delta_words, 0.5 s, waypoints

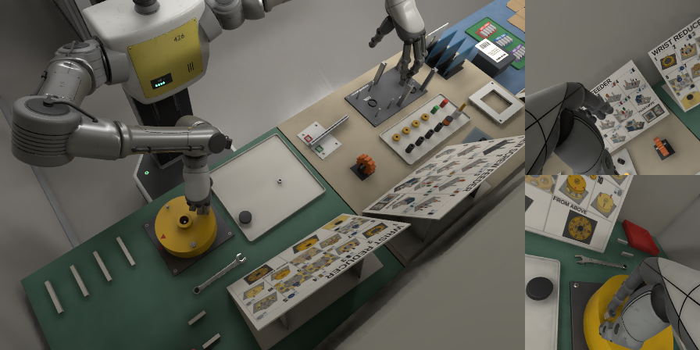R -123 939 394, 0 100 0, 3 0 -100, 7, tips 16 36 134, 16 71 137, 6 47 80, -11 44 71. L 336 621 656, 0 100 0, -60 0 80, 104, tips 9 10 133, 25 -112 135, 7 -113 135, -11 -113 131. Base. Camera 1025, 4 88 46, 100 -4 0

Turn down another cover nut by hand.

R right 11 down 1 near 11 tipaway 0 close 3t500499500i501494499m500500500r500500500 L left 2 up 1 tipaway 0 B500500500
